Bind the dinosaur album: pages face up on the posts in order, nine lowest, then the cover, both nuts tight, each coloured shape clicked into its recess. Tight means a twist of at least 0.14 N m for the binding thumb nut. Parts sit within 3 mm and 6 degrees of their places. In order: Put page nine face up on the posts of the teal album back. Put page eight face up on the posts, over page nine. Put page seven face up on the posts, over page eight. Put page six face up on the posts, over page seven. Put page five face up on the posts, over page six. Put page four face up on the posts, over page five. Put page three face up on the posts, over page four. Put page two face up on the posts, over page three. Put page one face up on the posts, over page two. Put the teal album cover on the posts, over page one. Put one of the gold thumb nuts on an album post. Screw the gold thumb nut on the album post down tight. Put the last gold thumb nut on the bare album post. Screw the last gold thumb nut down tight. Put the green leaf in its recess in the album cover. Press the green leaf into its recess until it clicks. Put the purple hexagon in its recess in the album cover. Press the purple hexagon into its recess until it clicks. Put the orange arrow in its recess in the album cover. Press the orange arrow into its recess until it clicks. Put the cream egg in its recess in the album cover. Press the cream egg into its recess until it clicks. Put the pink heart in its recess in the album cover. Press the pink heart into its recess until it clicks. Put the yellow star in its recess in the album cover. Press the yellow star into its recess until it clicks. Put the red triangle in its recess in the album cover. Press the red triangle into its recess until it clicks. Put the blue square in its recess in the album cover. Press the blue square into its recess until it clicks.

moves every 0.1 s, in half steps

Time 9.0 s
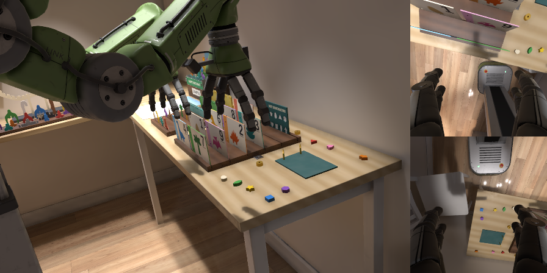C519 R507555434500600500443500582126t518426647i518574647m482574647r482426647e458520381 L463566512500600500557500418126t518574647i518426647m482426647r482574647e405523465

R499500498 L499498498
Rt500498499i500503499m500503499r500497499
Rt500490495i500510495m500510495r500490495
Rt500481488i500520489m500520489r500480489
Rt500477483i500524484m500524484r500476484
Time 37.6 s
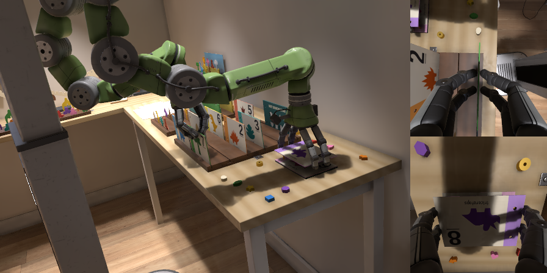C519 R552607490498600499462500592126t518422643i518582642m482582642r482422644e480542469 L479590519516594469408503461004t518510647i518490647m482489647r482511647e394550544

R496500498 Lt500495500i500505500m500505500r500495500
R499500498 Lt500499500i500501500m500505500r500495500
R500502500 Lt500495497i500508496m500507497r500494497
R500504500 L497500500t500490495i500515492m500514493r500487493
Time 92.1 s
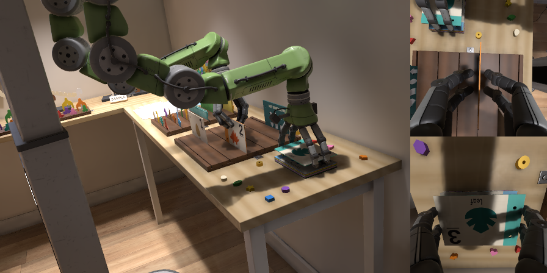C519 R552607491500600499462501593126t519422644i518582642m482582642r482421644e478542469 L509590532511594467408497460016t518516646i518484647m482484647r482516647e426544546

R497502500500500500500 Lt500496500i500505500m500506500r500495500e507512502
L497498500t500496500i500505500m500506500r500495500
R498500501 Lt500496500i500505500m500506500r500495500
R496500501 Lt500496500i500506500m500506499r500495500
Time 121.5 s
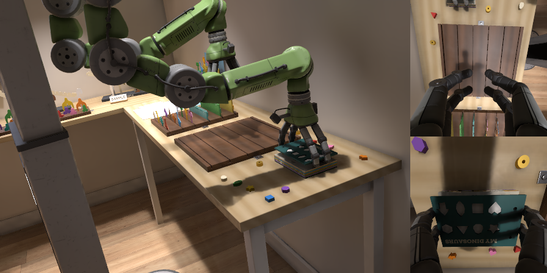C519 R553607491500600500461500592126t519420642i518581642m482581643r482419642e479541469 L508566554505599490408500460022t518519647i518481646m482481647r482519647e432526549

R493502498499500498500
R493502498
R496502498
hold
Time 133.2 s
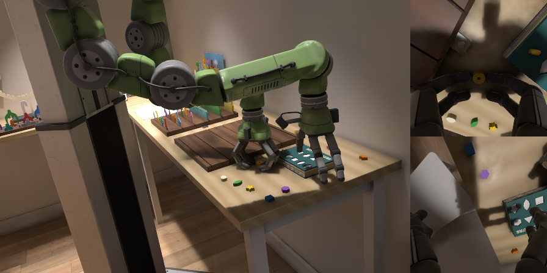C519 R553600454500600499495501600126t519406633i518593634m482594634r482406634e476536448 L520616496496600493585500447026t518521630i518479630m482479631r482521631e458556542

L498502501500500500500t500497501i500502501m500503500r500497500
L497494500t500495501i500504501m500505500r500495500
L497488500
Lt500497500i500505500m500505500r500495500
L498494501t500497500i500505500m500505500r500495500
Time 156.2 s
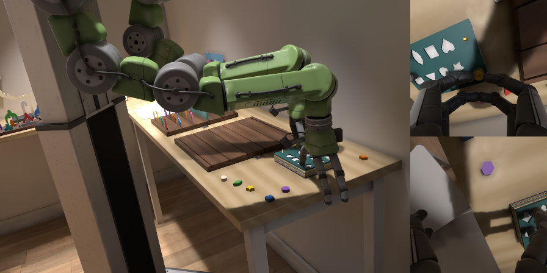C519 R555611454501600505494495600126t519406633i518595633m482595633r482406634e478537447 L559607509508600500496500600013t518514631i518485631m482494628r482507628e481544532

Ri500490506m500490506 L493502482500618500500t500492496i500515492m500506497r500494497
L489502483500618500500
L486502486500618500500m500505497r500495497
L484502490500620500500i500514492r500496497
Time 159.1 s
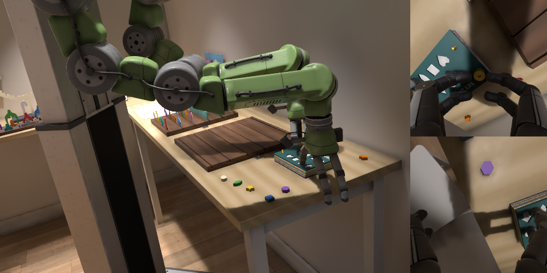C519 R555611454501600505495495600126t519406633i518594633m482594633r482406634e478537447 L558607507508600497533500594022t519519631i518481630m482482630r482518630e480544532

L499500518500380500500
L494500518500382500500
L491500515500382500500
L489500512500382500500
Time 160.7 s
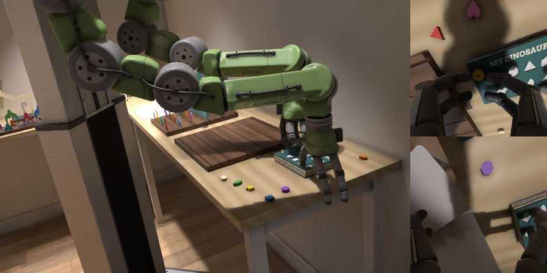C519 R555611454501600505495495600126t519406633i518594633m482595633r482406634e478537447 L550608508492600499514500401022t519519631i518481630m482482630r482518630e482531532

L499500496500474500500
hold
Rm500489506
Lt500496499i500503500m500503500r500498500
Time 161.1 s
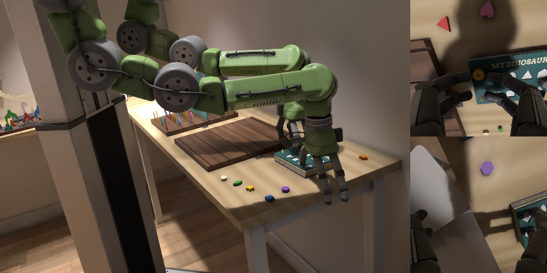C519 R555611454501600505495495600126t519406633i518594633m482595634r482406634e478537447 L550608507492600498525500403022t519519631i518481630m482482630r482518630e482531532

L500502503500504500500t500494499i500505500m500505500r500495500
Lt500495500
L500500500500504500500t500496500i500505500m500505500r500495500
L500500503500510500500t500501500i500501500m500501500r500499500
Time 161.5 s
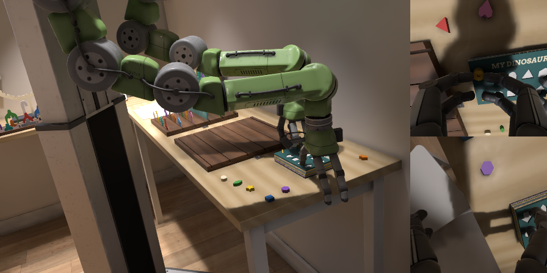C519 R555611454501600505495495600126t519406633i518594633m482594633r482406634e478537447 L550608507492600498522500402014t519514631i518485631m482487630r482513630e482531532

L499500508500540500500t500499498i500506497m500504498r500496498
L500502513500574500500
Ri500490507 L503502513500600500500t500496498i500506497m500505498r500496498
L504500515500612500500i500505498m500503499e498520501
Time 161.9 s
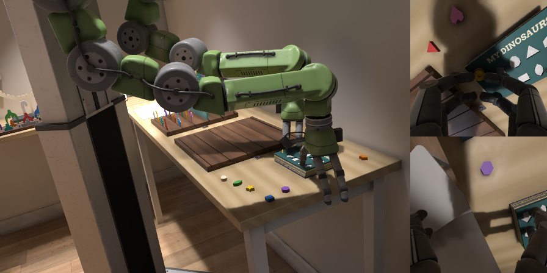C519 R555611454501600505495495600126t519406633i518594634m482594633r482406634e478537447 L550608510493600503464500407014t519515630i518486630m482491629r482509628e482532532

L508500514500616500500
Ri500490506 L512500511500618500500
L515500509500620500500
L515502506500620500500
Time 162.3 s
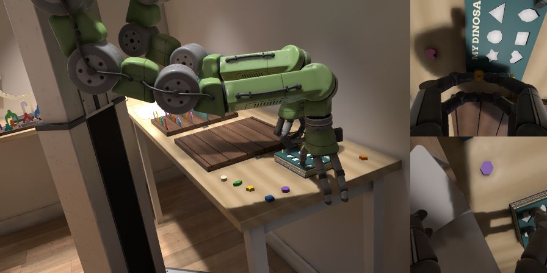C519 R555611454501600505495495600126t519406633i518594634m482594634r482406634e478538447 L553608513497600507406500467014t519515630i518485631m482492628r482509628e482536532

L517502502500620500500
L516502498500620500500
L515502493500620500500
L513502490500618500500
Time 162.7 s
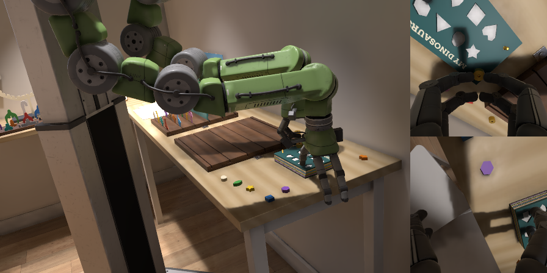C519 R555611454501600505495495600126t519406633i518594634m482594634r482406634e478538447 L557608513504600506415500552014t519515630i518485631m482492628r482509628e481540532

L510502487500618500500
L509502485500618500500
L505502483499618498500
L501502482499620498500
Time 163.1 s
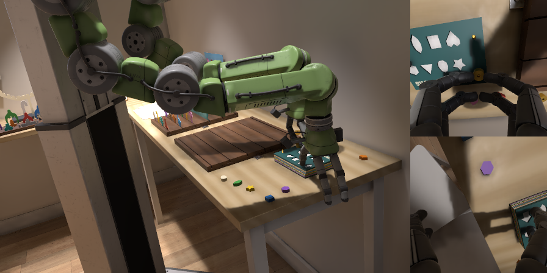C519 R555611454501600506495495600126t519406633i518594634m482594634r482406634e478538446 L559608509508600500485501599013t519514630i518485631m482492628r482509628e481543532

L498502481502620499500
L493502482500620500500
Ri500491505 L489502483500618500500
Rm500491506 L486502486500618500500
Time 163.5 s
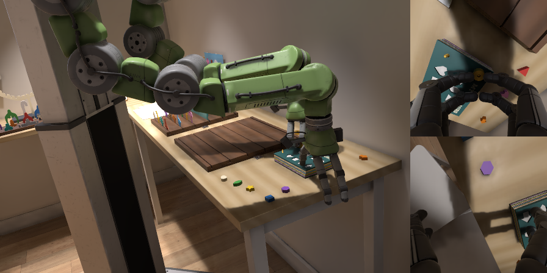C519 R555611454501600505495495600126t519406633i518594634m482594634r482406634e478538447 L558608505506600495567500574013t519515630i518485631m482492628r482509628e481545532

L484502490500618500500
L482502494500620500500
L480502498500618500500
L480502501498618501500
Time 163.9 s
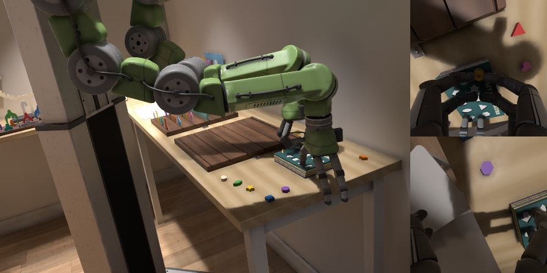C519 R555611454501600505495495600126t519406633i518594634m482594634r482406634e478538447 L554608504500600492600500495013t519515630i518485631m482492628r482509628e481546532

L481502505498618501500
L483502508500610500500
Ri500492505 L489502506500570500500
L497502502500526500500
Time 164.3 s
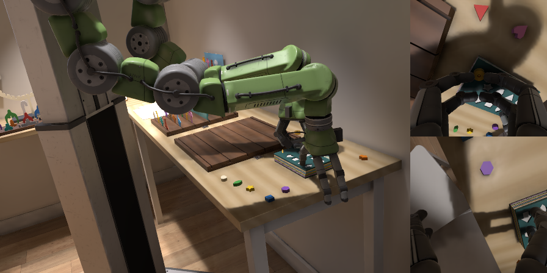C519 R555611454501600505495495600126t519406633i518594634m482594634r482406634e478538447 L551608505495600494577500437013t519515630i518485630m482492628r482509628e481548532

hold
hold
Lt500498500i500505498
L500500500498496501500t500499500i500502499
Ri500492505 L500500500498494501500t500501500i500499500m500499500r500501500
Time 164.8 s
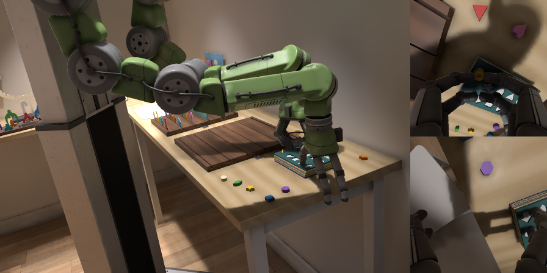C519 R555611454501600505495495600126t519406633i518594634m482594634r482406634e478538447 L551608505495600493578500437014t519515630i518486631m482492628r482509628e481548532

L500502500500488500500t500502500i500498500m500498500r500502500
L503500498500464500500t500503500i500497500m500497500r500503500
L509498495500434500500t500503500i500497500m500497500r500503500
L515496496500408500500t500503500i500497500m500496500r500504500
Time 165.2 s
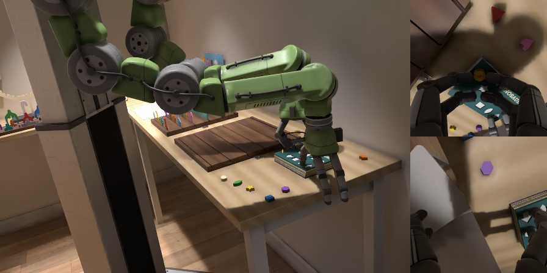C519 R555611454501600505495495600126t519406633i518594633m482594634r482406634e478538447 L553608504497600492595500468019t519518630i518483630m482489628r482511628e481547532

Re499502508 L517496496500390500500t500501500m500493501r500506501e500500500
Ri500493505 L517498499500382500500i500499500m500494502r500506502e500500500
L517498502500380500500m500495502e500496500
L515500509500382500500
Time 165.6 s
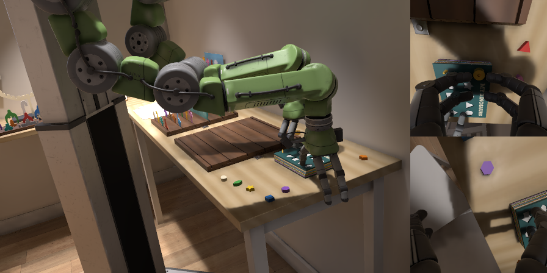C519 R555611454501600505495495600126t519406633i518595633m482595633r482406634e478537447 L557607504504600493586500551021t519519630i518481631m482483630r482517630e481547532

Rm500490506 L513500513500382500500
L510500515500382500500
Rm500489506 L507500515500382500500
Ri500491506 L502500516500382500500
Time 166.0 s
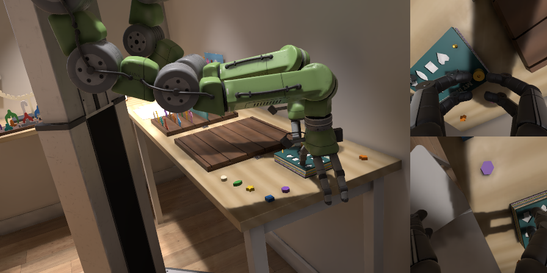C519 R555611454501600505495495600126t519406633i518595633m482594633r482406634e478537447 L559607508508600499516500599021t519519630i518481631m482482630r482518630e481544532

L501498517500382500500
L495500517500382500500
L492500516500382500500
L488500514500380500500
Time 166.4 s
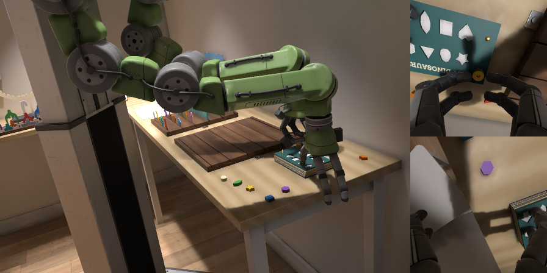C519 R555611454501600505495495600126t519406633i518594633m482594634r482406634e478537447 L558608511506600504443500582021t519519630i518481631m482482630r482518630e481542532

L487498510500380500500
L483500508501382502500
L483500504500382500500
L482500499500382500500e503490500
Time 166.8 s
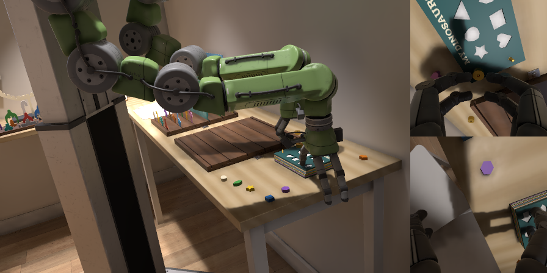C519 R555611454501600505495495600126t519406633i518594633m482594634r482406634e478537447 L554607513500600508400500497021t519519630i518481631m482482630r482518630e481538532

L482500497500380500500
L485500494500380500500
Rm500491506 L485500491500382500500
L487500487500382500500
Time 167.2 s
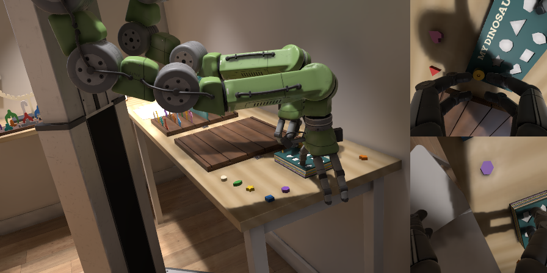C519 R555611454501600505495495600126t519406633i518594633m482594633r482406634e478537447 L551607511494600505439500421021t519519630i518481631m482482630r482518630e482535532

L490502485500382500500
Rm500490506 L495504481498380501500
L498502484500388500500
L500500490500430500500
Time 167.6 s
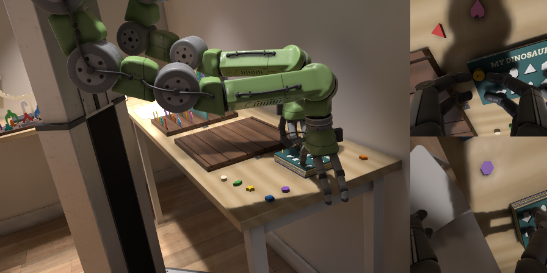C519 R555611454501600505495495600126t519406633i518595633m482595633r482406634e478537447 L550608508492600499510500400021t519519630i518481631m482482630r482518630e483531532

L499502496500476500500
L500500500500496500500
hold
Ri500491506 Lt500496500i500503500m500503500r500498500
L500498500500502500500t500494500i500505500m500505500r500496500
